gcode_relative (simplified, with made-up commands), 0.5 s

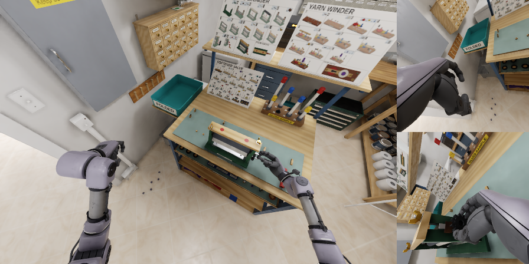R 565 -368 134, 53 85 0, 77 -49 -41, 35, tips 15 19 124, 22 69 125, 5 69 125, -12 43 56, -28 41 50. L 487 357 290, 4 3 -100, -99 -14 -4, 17, tips 16 -24 108, 23 -69 110, 5 -44 74, -11 -40 66, -27 -38 60. Base. Head 0 55. Camera 232 0 852, 57 0 -82, 0 -100 0

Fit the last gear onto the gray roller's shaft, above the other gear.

T1 G91 G1 X1.0 Y1.8 Z-0.2 A0.0 B0.0 C0.0 S19.5
T2 G91 G1 X0.0 Y0.0 Z0.0 A0.0 B0.0 C0.0 S17.6
